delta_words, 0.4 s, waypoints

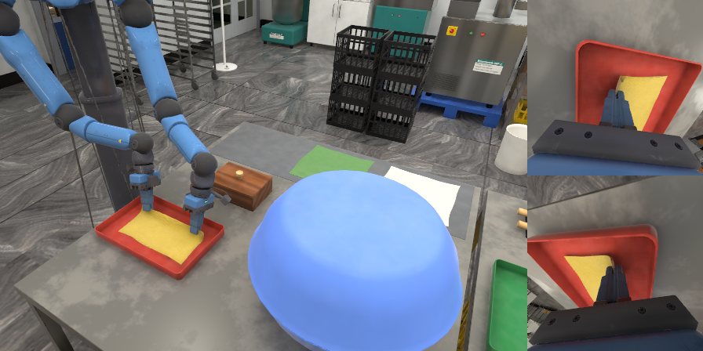R -395 815 957, 4 91 -41, 48 34 81, 2. L -214 816 849, -17 94 -29, -48 -34 -81, 2. Base. Camera 846, 0 58 82, 100 -1 0

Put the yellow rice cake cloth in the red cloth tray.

R left 1 up 1 tipaway 0 open 20 L left 1 down 1 tipaway 0 open 20 B500500500
